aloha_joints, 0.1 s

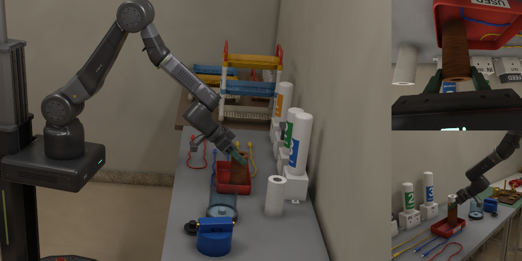R joints -1 44 83 62 19 -77, 696 41 967, 66 30 -69, -41 91 0, 57. Torso joints 500. Camera 899 -1628 1743, -20 90 -38, 97 24 6
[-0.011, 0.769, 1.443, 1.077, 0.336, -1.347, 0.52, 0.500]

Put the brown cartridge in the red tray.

[-0.006, 0.784, 1.444, 1.117, 0.334, -1.392, 0.43, 0.500]
